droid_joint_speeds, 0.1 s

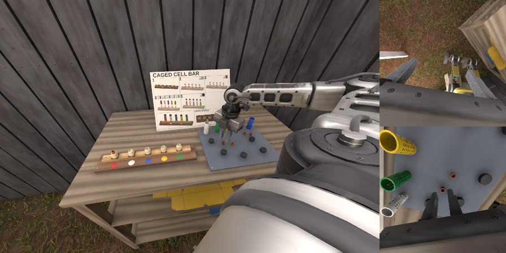R joints 78 100 -90 116 -94 79 -72, 294 -461 45, 0 0 -100, -100 3 0, 22. L joints -4 127 26 107 131 -95 29, 340 331 318, 0 0 -100, 0 -100 0, 110. Torso joints 410. Base. Head -44 38. Camera 102 -60 437, 57 -54 -62, -69 -72 0

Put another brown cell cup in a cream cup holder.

[-0.10, -0.04, -0.09, -0.03, -0.07, -0.18, 0.03, 0.80, 0.01, -0.01, -0.01, 0.00, 0.00, 0.00, 0.00, 0.00, 0.000, 0.000, 0.000, 0.00, 0.00, 0.00]
